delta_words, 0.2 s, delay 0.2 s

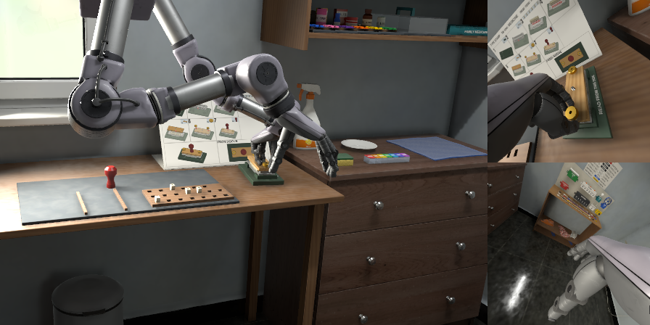R 140 341 1108, 0 100 0, 99 0 15, 96, tips 15 -12 123, 26 105 124, 5 106 125, -16 106 122, -40 102 103. L 107 543 1802, 0 100 0, 61 0 -79, 28, tips 14 -25 125, 22 -68 126, 5 -67 125, -12 -41 61, -27 -39 55. Base. Camera 1413, 2 29 96, 100 -6 0

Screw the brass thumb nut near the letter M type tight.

R right 0 tipaway 0t500500500 L right 1 up 2 away 1 ccw 20 close 1t501499500i500500500m500499500r500501505l500501505
